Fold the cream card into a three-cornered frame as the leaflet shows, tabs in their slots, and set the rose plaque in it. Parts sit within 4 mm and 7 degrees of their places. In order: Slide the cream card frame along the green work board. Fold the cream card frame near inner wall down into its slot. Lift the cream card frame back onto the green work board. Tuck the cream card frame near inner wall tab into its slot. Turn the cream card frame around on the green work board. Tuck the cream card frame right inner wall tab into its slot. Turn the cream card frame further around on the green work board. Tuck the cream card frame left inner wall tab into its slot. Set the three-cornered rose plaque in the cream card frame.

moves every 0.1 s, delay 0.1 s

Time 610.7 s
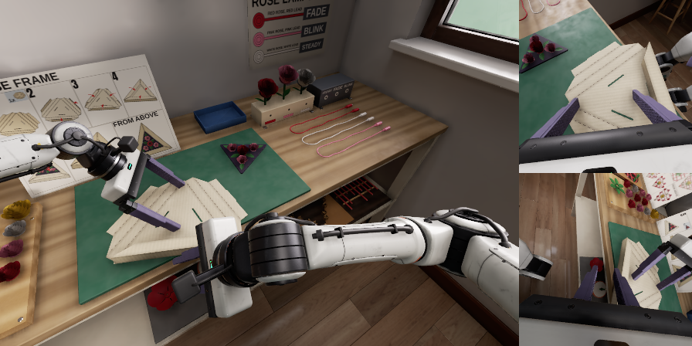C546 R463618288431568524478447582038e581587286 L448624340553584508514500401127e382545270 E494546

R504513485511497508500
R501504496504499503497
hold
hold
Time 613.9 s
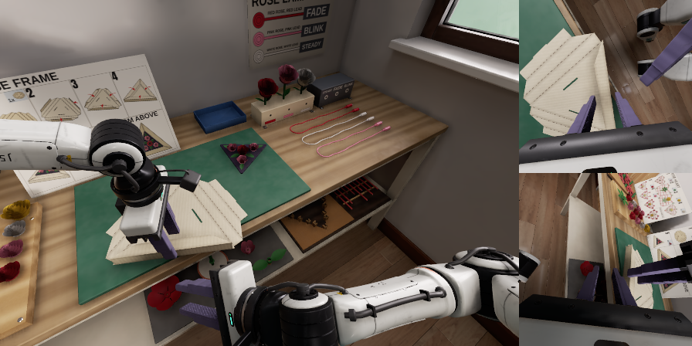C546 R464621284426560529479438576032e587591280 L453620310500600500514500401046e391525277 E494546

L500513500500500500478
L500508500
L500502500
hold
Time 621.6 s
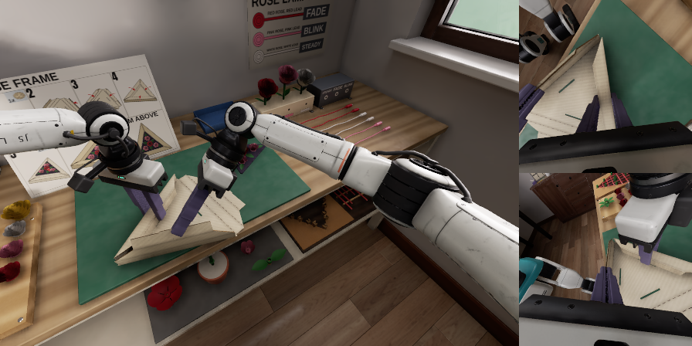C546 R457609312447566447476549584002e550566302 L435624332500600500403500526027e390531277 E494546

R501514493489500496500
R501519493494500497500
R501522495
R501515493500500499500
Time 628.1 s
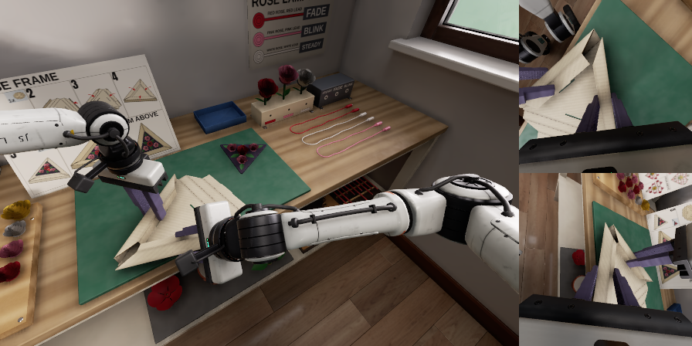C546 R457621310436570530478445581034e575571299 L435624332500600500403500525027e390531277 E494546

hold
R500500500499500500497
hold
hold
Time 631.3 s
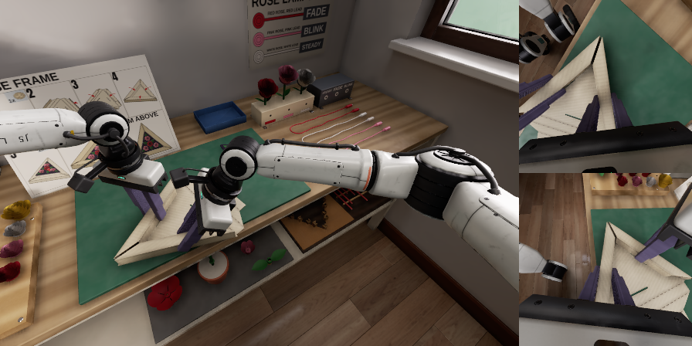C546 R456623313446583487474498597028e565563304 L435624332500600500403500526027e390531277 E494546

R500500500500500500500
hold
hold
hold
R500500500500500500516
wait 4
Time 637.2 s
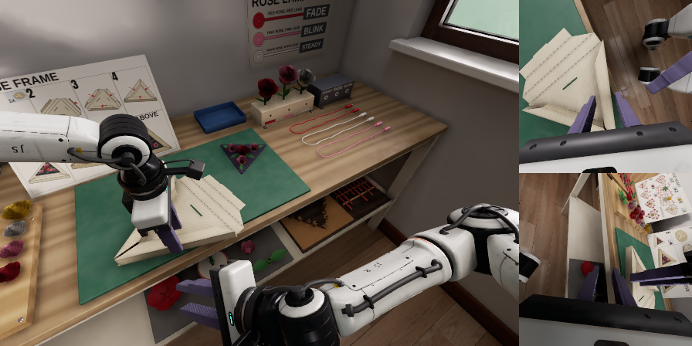C546 R464621284426561528479439576032e584579291 L454621313501600500527500404045e393523279 E494546

L500513500500500501479
L500508500
L500504499500500500500
hold
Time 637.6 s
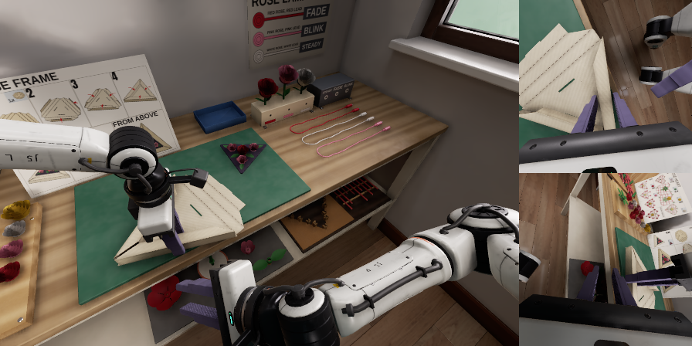C546 R464621284426561528479439576032e584579291 L454624313500600500527500404028e395524280 E494546

L500500500
L497500500500505500500
L494500499500512500500
L490500499500518500500
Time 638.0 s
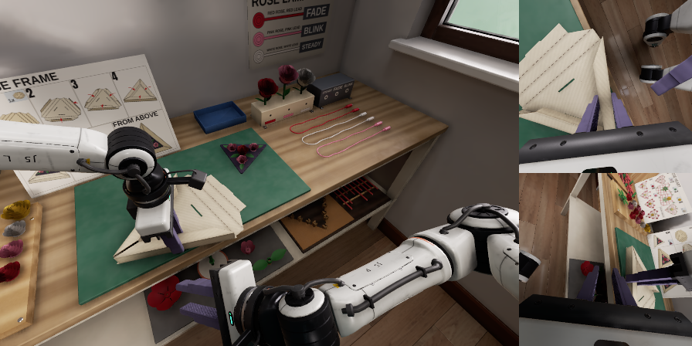C546 R464621284426561528479439576032e584579291 L453624313500600500518500402028e394524279 E494546

L488500499500522500500
L487500500500524500500
L487500501500524500500
L487500503500524500500
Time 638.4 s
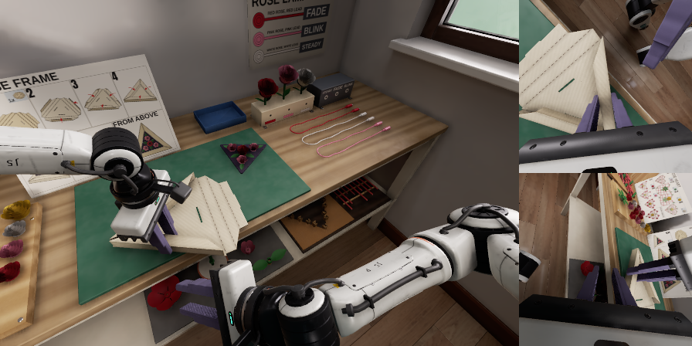C546 R464621284426561528479439576032e584579291 L447624313500600500478500402028e390525276 E494546

L487500504500524499500
L487500505500524499500e494499494
L488500505500524500500
L489500507500524500500
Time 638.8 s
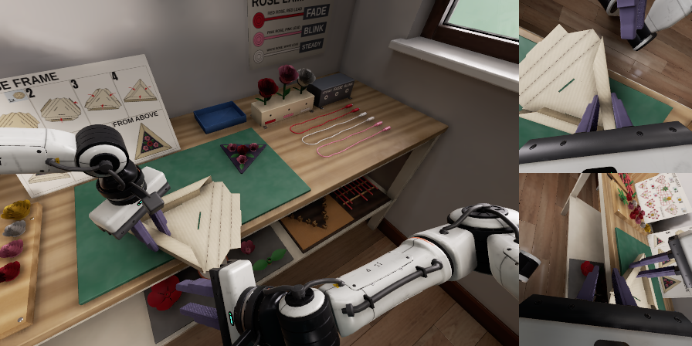C546 R464621284426561528479439576032e584579291 L442623315501600500448500415028e387525273 E494546

L490500508500524500500
L491500509501524500500
L491500510501524500500
L492500510500524500500
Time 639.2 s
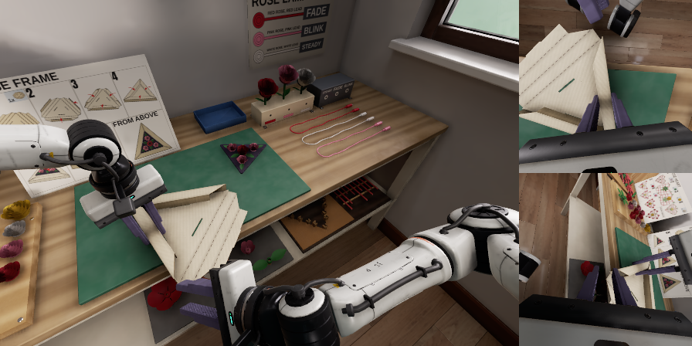C546 R464621284426561528479439576032e584579291 L437623319501600500420501440028e385527272 E494546

L493501511500524500500
L495500512500525500500
L496500512501525500500e504499504
L497501513501524500500
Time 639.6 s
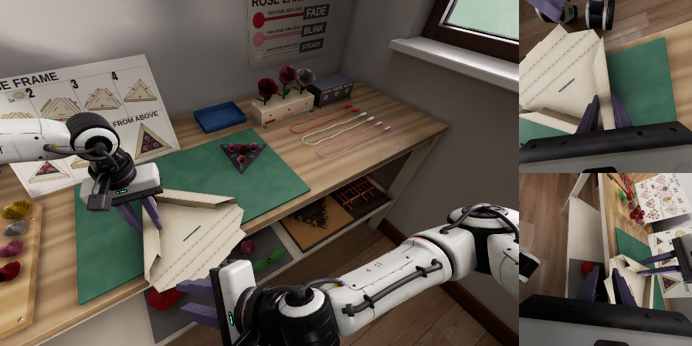C546 R464621284426561528479439576032e584579291 L435624323501600499404501473028e386528273 E494546

L497500513501524500500
L498500513501524500500
L499500513501523500500
L501501511501520501500
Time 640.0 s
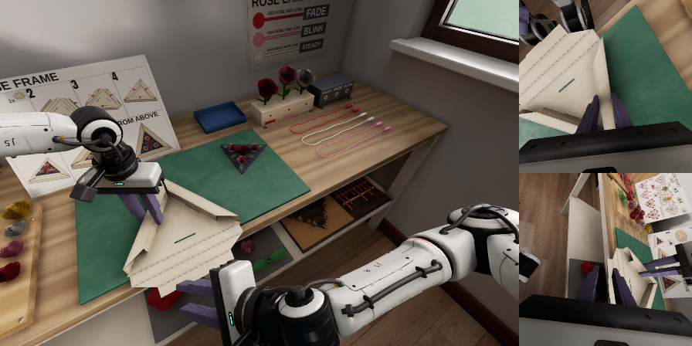C546 R464621284426561528479439576032e584579291 L434624329501600499400501509028e389529276 E494546

L502502509501516501500
L501502505501510500500
hold
hold
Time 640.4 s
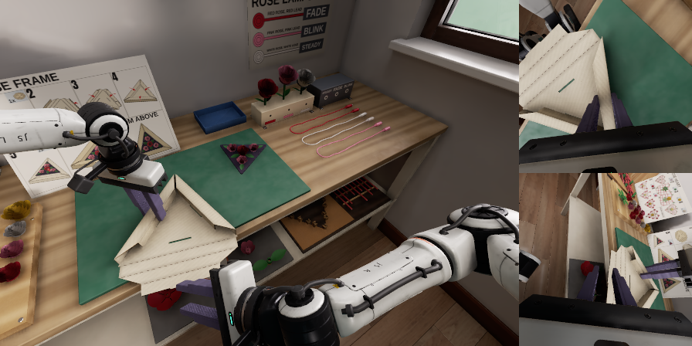C546 R464621284426561528479439576032e584579291 L435624332500600500403500525028e390530277 E494546

R499507505505500502500 L499502500500500500500
R499513511509500503500e505509492
R498512514508499502500
R496506515506499501500
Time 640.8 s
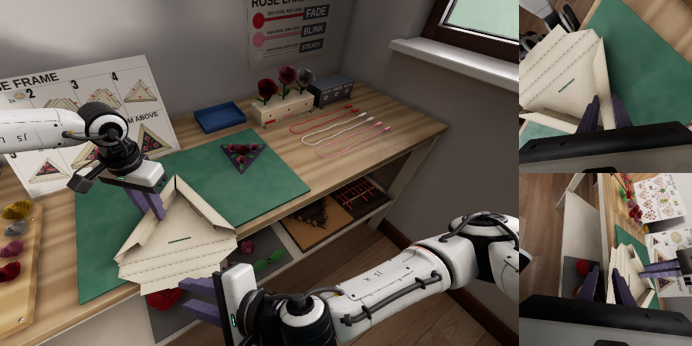C546 R463625288424556534481431570032e585581289 L435624332500600500403500526028e390530277 E494546

R495502516503500501500
R495499516
R497493512
R498486507
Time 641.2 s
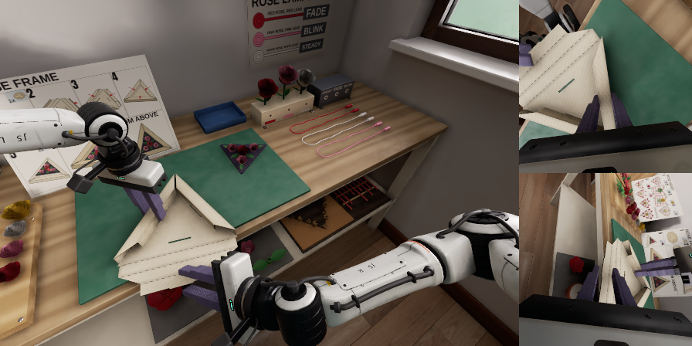C546 R461624295423554535481429568032e585580291 L435624332500600500403500526028e390530277 E494546

R498482505
R498482505
R499489503
hold
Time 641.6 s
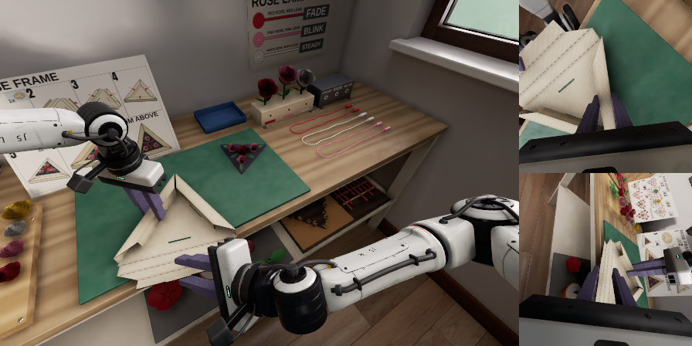C546 R461618296424554535481429568032e584576294 L435624332501600500403501526028e390530277 E494546

hold
R500500501500500500494
hold
R500500501500500500494
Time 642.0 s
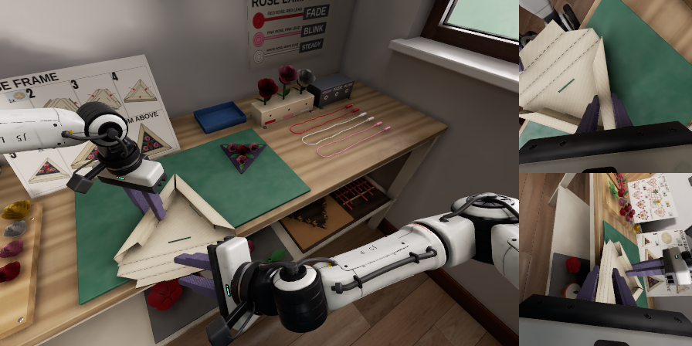C546 R461618296423554535481429568029e584576294 L435624332501600500403501526028e390530277 E494546

R500500501500500500494
R500500501500500500494
hold
R500500500500500500494
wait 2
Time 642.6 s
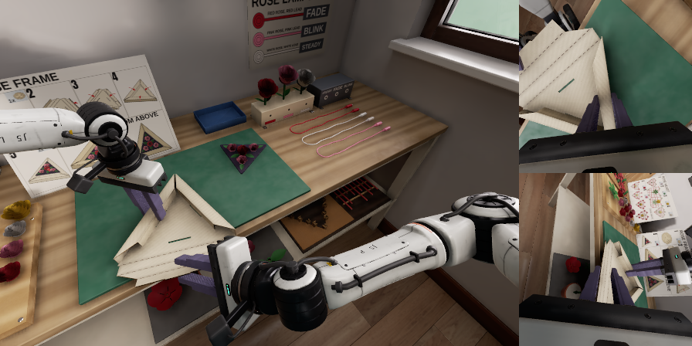C546 R461617296423554535481429568026e585575294 L435624332501600500403500526028e390530277 E494546

hold
R500500500500500500494
hold
hold
hold
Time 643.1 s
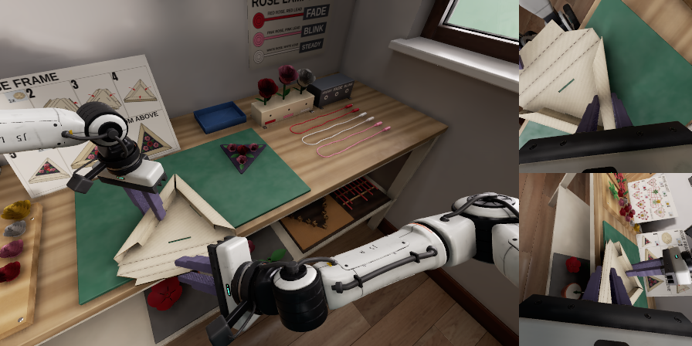C546 R461617296423554535481429568020e585575294 L435624332501600500403501526028e390530277 E494546

R500500501500500500494
R500500501500500500495
R500500501501501500496
hold
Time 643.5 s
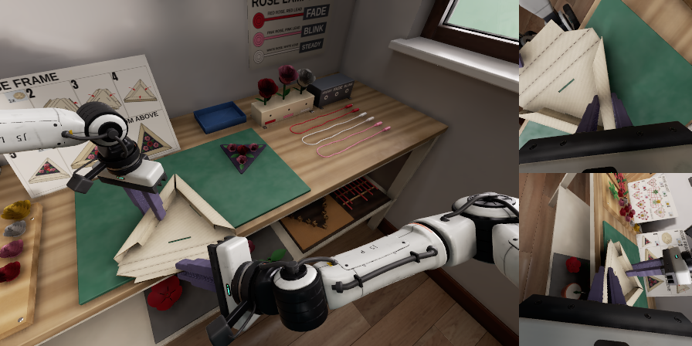C546 R461617296423554535481429568004e584576294 L434624332500600500403500526028e390530277 E494546

R499500500500500500497
hold
R499500501499500500500
R499498503493500498500
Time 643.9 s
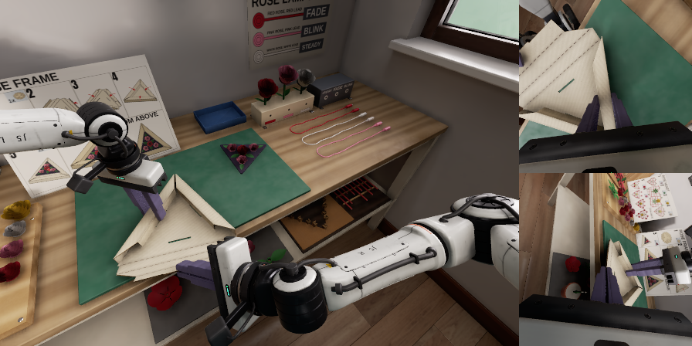C546 R461618296424554535481430568002e584576294 L434624332500600500403500526028e390530277 E494546

R498495506486499496500
R498493508483500495504
R497493508483500495500e493464517
R497494509483500495500e493464515
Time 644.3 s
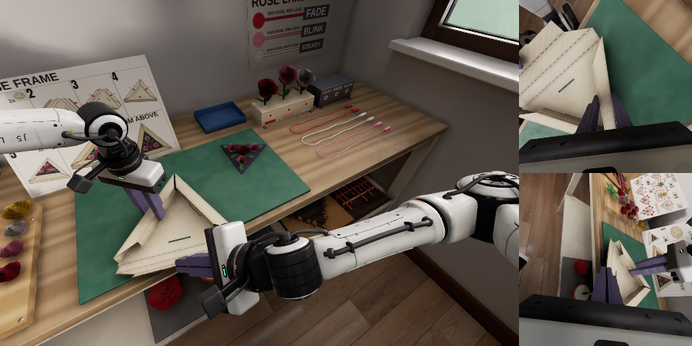C546 R460615299427566520477449583002e582563300 L434624332500600501403500525028e390530277 E494546

R498494509483500495500e492466512
R498494509484500495500
R498494509484501495500
R497495510483501495500
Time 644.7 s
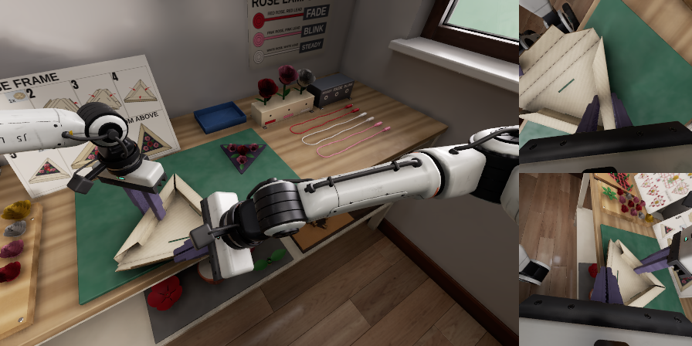C546 R459612302432574502474474593002e579550305 L434624332500600501403500525028e390530277 E494546

R497497511483501495500
R497498512484501495500
R497500511484500495500
R497501511484500495500
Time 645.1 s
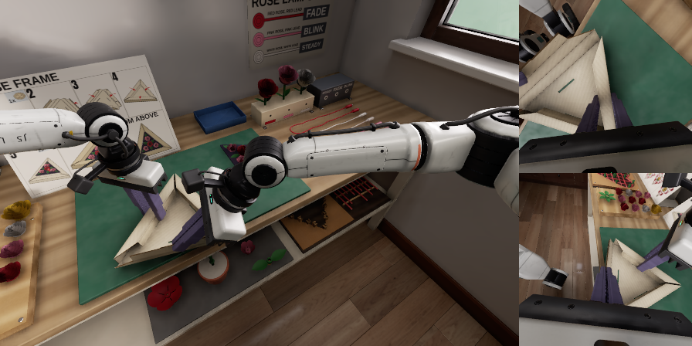C546 R458610306437576485473497596002e573549306 L434624332500600501403500525028e390530277 E494546

R497501511484501495500
R497501511484501495500
R497501510484501495500
R497503506484501495500e476505500
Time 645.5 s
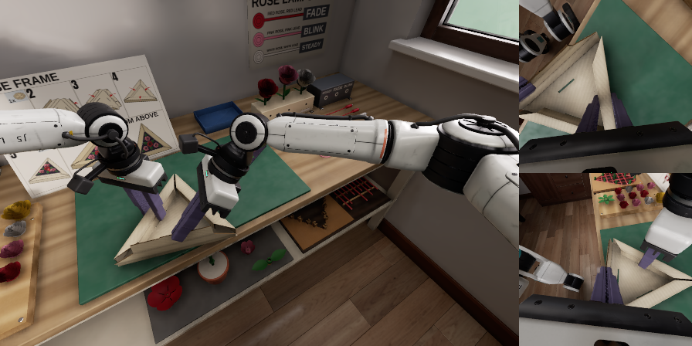C546 R457609310443574465474524593002e564553306 L434624332500600501403500525028e390530277 E494546

R498504503484500495500e474505499
R499505502484500495500e473508497
R499506500484500495500e473508495
R500509496486501496500
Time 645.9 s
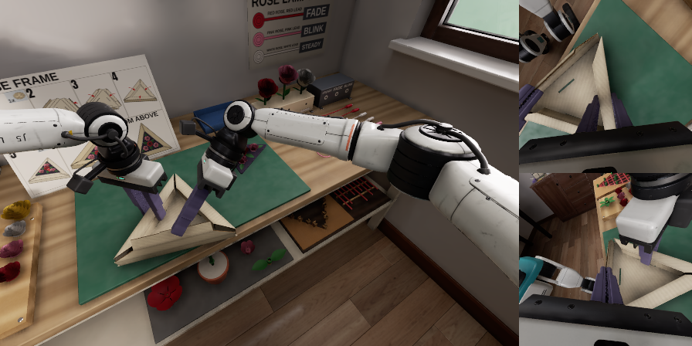C546 R457610312449565445476551582002e552555306 L434624332500600501403500525028e390530277 E494546

R501514493490501497500
R501519493494500498500
R501521495497500498500
R501514493
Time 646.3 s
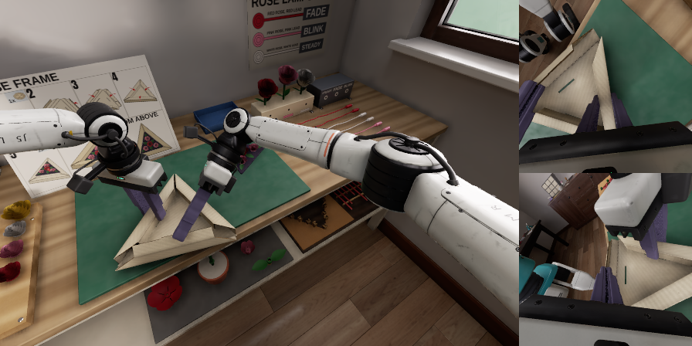C546 R457614309450560437478561576002e547560304 L434624332500600501403500525028e390530277 E494546

R502506491
R503502490
R503502491
R502504492
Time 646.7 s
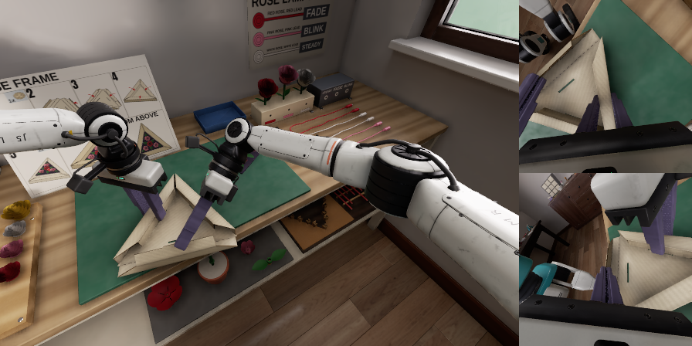C546 R458616306450560438479561576002e552561304 L434624332500600500403500526028e390530277 E494546

R502505492501500500500
R502505492
R502504493502500500500
R501501496507499502500
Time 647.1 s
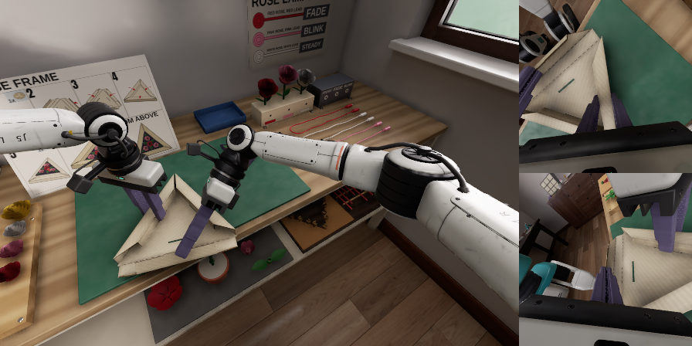C546 R459618302450561439479560577002e556562304 L434624332500600500403500526028e390530277 E494546

R500497500513499503500e520489503
R500494502516500504500
R500494501515500504500
R500496501508499502500
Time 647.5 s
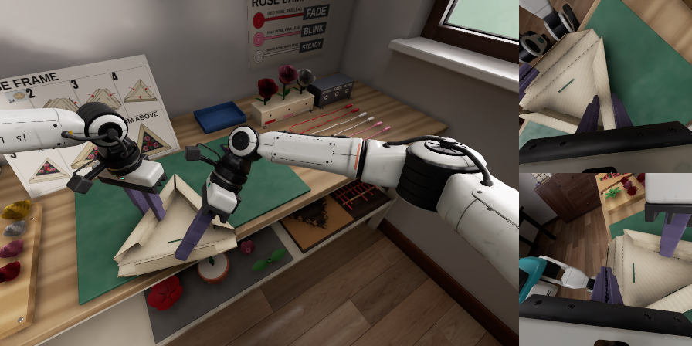C546 R459616302446570452476542588002e565558305 L434624332500600500403500526028e390530277 E494546

R500498501502499501500
hold
hold
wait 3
R500501499
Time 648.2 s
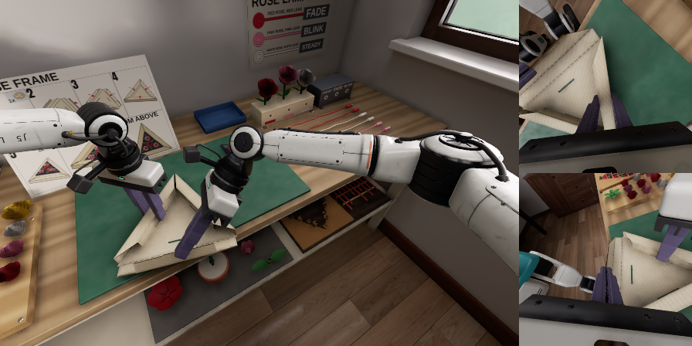C546 R459615302446571455475537589002e565557305 L435624332500600500403500525028e390530277 E494546

hold
hold
hold
R500500500500500500535
hold
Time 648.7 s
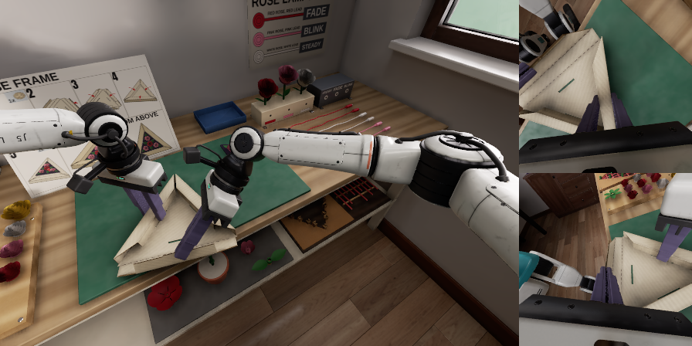C546 R459616302446571455475537589002e565557305 L434624332500600500403500525028e390530277 E494546

hold
hold
hold
hold
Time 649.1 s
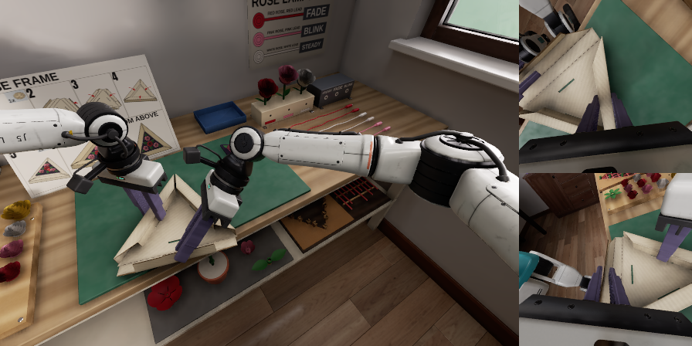C546 R459615302446571455475537589037e565557305 L434624332500600500403500525028e390530277 E494546

hold
hold
R499494502502500501500
R498484506506500502500e505486503
R497480508510500502500
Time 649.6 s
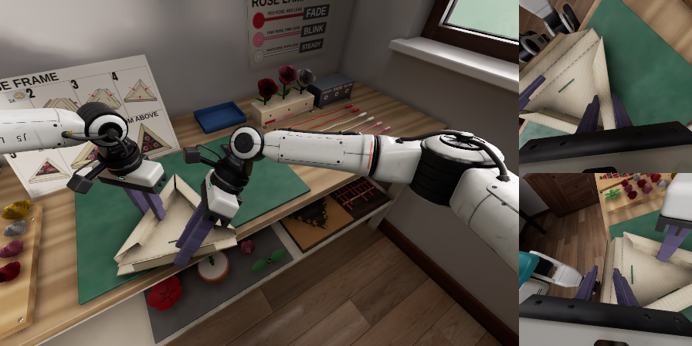C546 R459613302445572457475535590037e566555306 L435624332500600500403500525028e390530277 E494546

R498482505512500502500
R500488500513500502500
R502495496516500502500
R502499492517500502500
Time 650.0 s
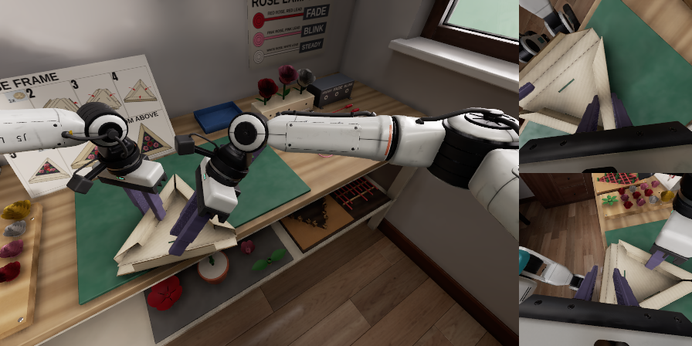C546 R459607304443577472474515595037e571547307 L434624332500600500403500525028e390530277 E494546

R503500490517500502500e510480500
R503501490517499502500e506479500
R503503490518500502500e502481501
R503506489518500502500
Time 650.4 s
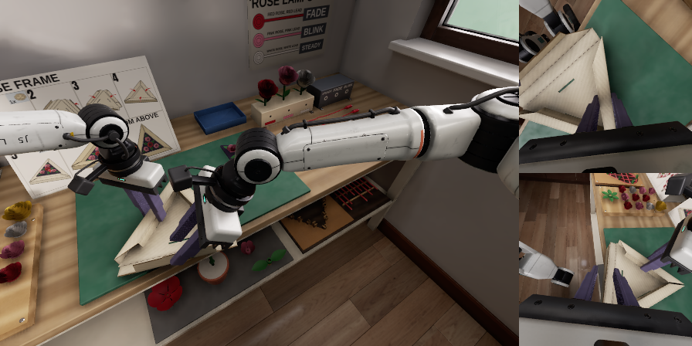C546 R460608300440580493474488596037e574539307 L434625332500600500403500525028e390531277 E494546

R503508489517500502500
R503508490517501502500
R503509490517501502500
R501510494516501503500
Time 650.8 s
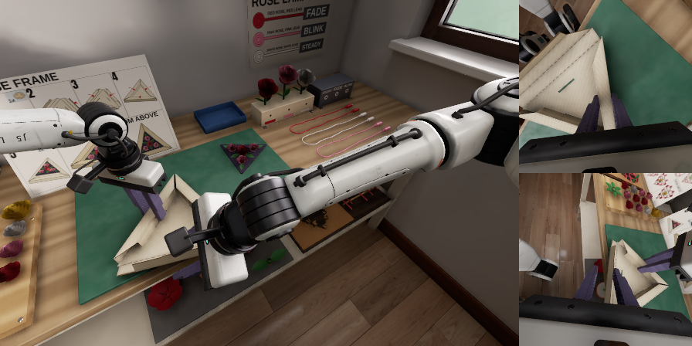C546 R461610294438577515475462589037e572543307 L434624332500600500403500525028e390530277 E494546

R499514499513501503500
R498513504508500502500
R497506509502500500500e497501500
R497501513499500499500e499489502
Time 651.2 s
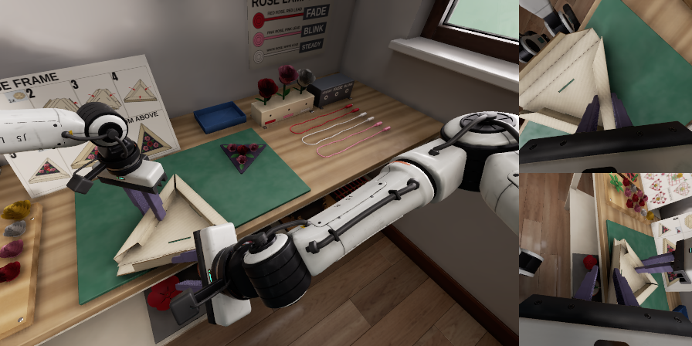C546 R461615294435571527477448582037e571550306 L434624332500600500403500525028e390530277 E494546

R496499514497500499500
R497500513
R497501512
R498503510499500500500
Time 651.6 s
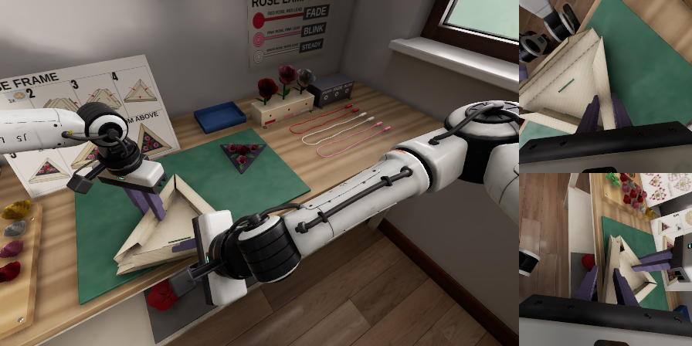C546 R459615301436573525477451584037e571546307 L434624332500600500403500525028e390530277 E494546

R498503509
R498504509
R497506509502500500500
R497507510503500500500
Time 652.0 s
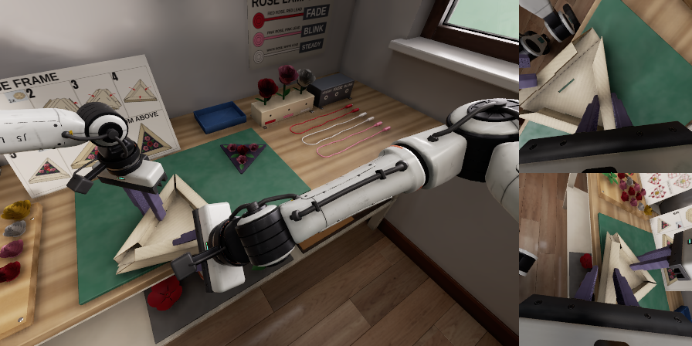C546 R458617304436573525477451584037e571546307 L434624332500600500403500525028e390530277 E494546

R497507510503500501500
R497507510503500501500
R498507510503500500500
R498506507503500500500
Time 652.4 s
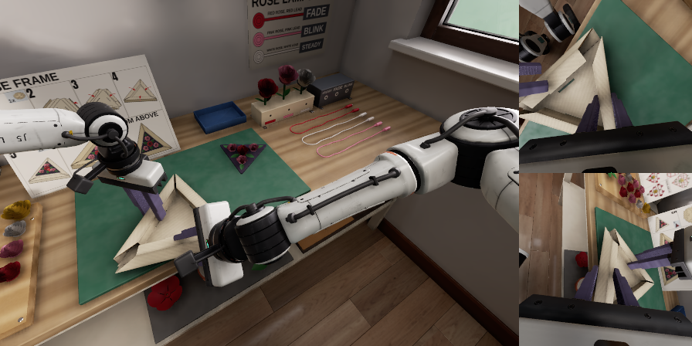C546 R457620308435571528477446581037e570549306 L434624332500600500403500525028e390530277 E494546

R499503504
hold
hold
R500501500500501500497
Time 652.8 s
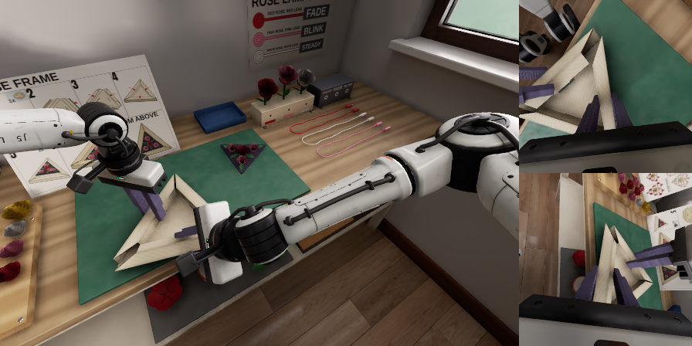C546 R457621310435570530477445580037e570550306 L434624332500600500403500525028e390530277 E494546

hold
hold
hold
R500500500499499500497
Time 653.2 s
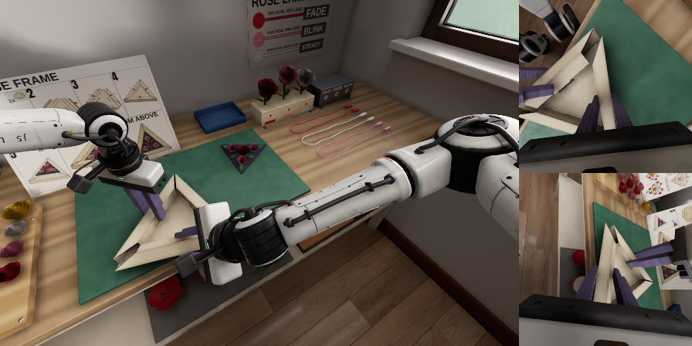C546 R457621310435570530478445580034e570551306 L434624332500600500403500525028e390530277 E494546

hold
R500500501500500500497
hold
hold
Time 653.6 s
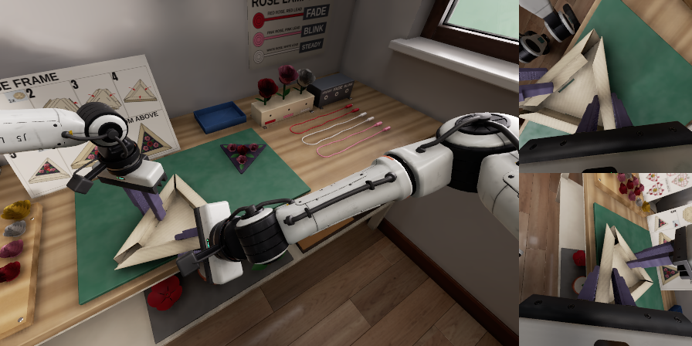C546 R457621310435570530477445580030e570550306 L434624332500600500403500525028e390530277 E494546

R500500500500500500497
hold
R500500500500500500497
hold
R500501501499500499497
